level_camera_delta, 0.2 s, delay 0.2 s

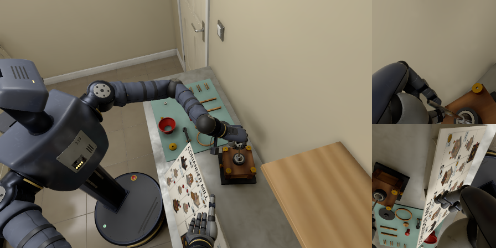R 26 645 146, 17 24 96, -10 97 -23, 96, tips 15 -12 123, 21 106 124, 4 106 125, -13 107 122, -28 104 102. L 174 796 426, 22 98 1, -98 22 -1, 0, tips 15 -36 124, 16 -55 126, 6 -44 65, -10 -43 57, -22 -41 52. Base. Camera 1019, -6 82 57, 100 7 0

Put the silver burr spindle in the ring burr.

R500500500t500500500r500500500 L500506500t501493497i501507497m500500501r500501500l500500501 B500500500
